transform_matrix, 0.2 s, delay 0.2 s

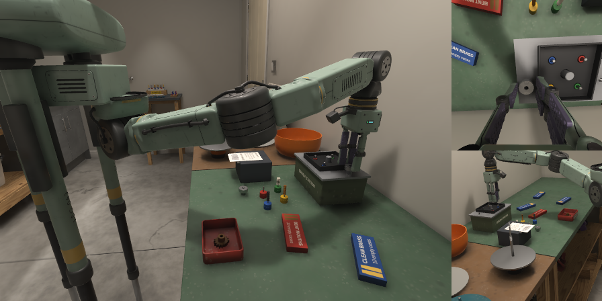R 830 -67 130, 0 0 -100, 5 100 0, 34. Base. Camera 431 -610 382, 9 93 -35, 99 -10 -2
matrix: -0.999 0.050 -0.001 0.830 0.050 0.999 0.004 -0.067 0.002 0.004 -1.000 0.130; gripper: 0.034
base: 0.000 0.000 0.000

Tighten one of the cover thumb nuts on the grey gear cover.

matrix: -0.999 0.032 -0.001 0.830 0.032 0.999 0.003 -0.067 0.001 0.003 -1.000 0.130; gripper: 0.018
